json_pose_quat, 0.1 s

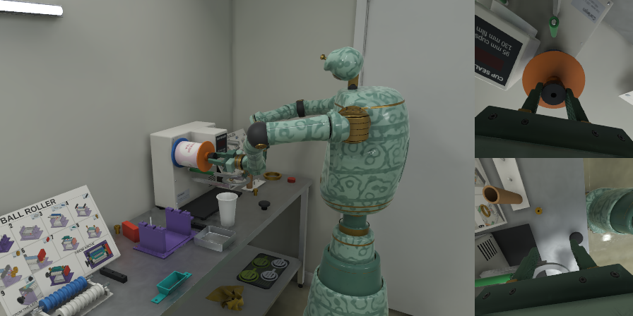R 472 -229 975, 1 1 -100, -97 26 -1, 62. L 615 29 1059, 97 -26 0, 25 92 -31, 43. Base. Camera 120 1532 1520, 24 -93 -28, -97 -25 -1
{"right": {"position": [0.472, -0.229, 0.975], "rotation": [0.008, -0.609, 0.793, 0.000], "gripper": 0.062}, "left": {"position": [0.615, 0.029, 1.059], "rotation": [0.678, -0.019, 0.707, -0.202], "gripper": 0.043}, "base": [0.000, 0.000, 0.000]}

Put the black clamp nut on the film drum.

{"right": {"position": [0.471, -0.229, 0.975]}, "left": {"position": [0.615, 0.029, 1.060], "rotation": [0.679, -0.019, 0.707, -0.196], "gripper": 0.033}}
